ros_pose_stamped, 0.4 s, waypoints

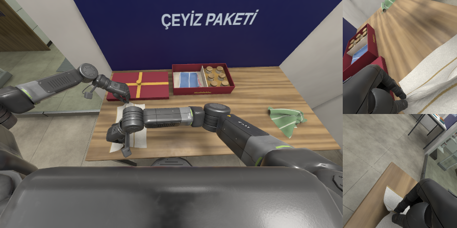R 216 234 75, 0 0 -100, -6 100 0, 0, tips 14 39 125, 17 52 126, 7 45 63, -10 43 56, -22 41 51. L 451 263 75, 0 0 -100, -6 100 0, 0, tips 14 -40 125, 18 -54 126, 6 -45 62, -10 -43 56, -22 -42 51. Base. Head 0 60. Camera 64 3 616, 49 0 -87, 0 -100 0
right_pose: {position: {x: 0.2157, y: 0.2336, z: 0.0755}, orientation: {x: -0.029, y: 1.000, z: -0.001, w: 0.001}}
right_gripper: {position: 0.0000}
right_thumb: {thumb_x: 0.0145, thumb_y: 0.0392, thumb_z: 0.1252}
right_index: {index_x: 0.0165, index_y: 0.0520, index_z: 0.1258}
right_middle: {middle_x: 0.0066, middle_y: 0.0448, middle_z: 0.0627}
right_ring: {ring_x: -0.0101, ring_y: 0.0432, ring_z: 0.0559}
right_little: {little_x: -0.0217, little_y: 0.0414, little_z: 0.0508}
left_pose: {position: {x: 0.4508, y: 0.2630, z: 0.0750}, orientation: {x: -0.030, y: 1.000, z: -0.002, w: 0.000}}
left_gripper: {position: 0.0000}
left_thumb: {thumb_x: 0.0143, thumb_y: -0.0396, thumb_z: 0.1250}
left_index: {index_x: 0.0175, index_y: -0.0539, index_z: 0.1263}
left_middle: {middle_x: 0.0061, middle_y: -0.0451, middle_z: 0.0624}
left_ring: {ring_x: -0.0100, ring_y: -0.0429, ring_z: 0.0559}
left_little: {little_x: -0.0219, little_y: -0.0420, little_z: 0.0508}
base: {forward: 0.0000, left: 0.0000, turn_left: 0.000}
head: {pan: 0.000, tilt: 1.046}

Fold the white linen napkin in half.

right_pose: {position: {x: 0.2152, y: 0.2361, z: 0.1144}, orientation: {x: -0.029, y: 1.000, z: -0.002, w: 0.000}}
right_thumb: {thumb_x: 0.0173, thumb_y: 0.0628, thumb_z: 0.1155}
right_index: {index_x: 0.0208, index_y: 0.0293, index_z: 0.1159}
right_middle: {middle_x: 0.0066, middle_y: 0.0446, middle_z: 0.0633}
right_ring: {ring_x: -0.0102, ring_y: 0.0435, ring_z: 0.0557}
right_little: {little_x: -0.0212, little_y: 0.0412, little_z: 0.0510}
left_pose: {position: {x: 0.4503, y: 0.2531, z: 0.1137}, orientation: {x: -0.029, y: 1.000, z: -0.003, w: -0.001}}
left_thumb: {thumb_x: 0.0169, thumb_y: -0.0635, thumb_z: 0.1152}
left_index: {index_x: 0.0201, index_y: -0.0312, index_z: 0.1163}
left_middle: {middle_x: 0.0062, middle_y: -0.0448, middle_z: 0.0625}
left_ring: {ring_x: -0.0101, ring_y: -0.0432, ring_z: 0.0558}
left_little: {little_x: -0.0213, little_y: -0.0413, little_z: 0.0512}
base: {forward: 0.0002, left: -0.0001, turn_left: 0.000}
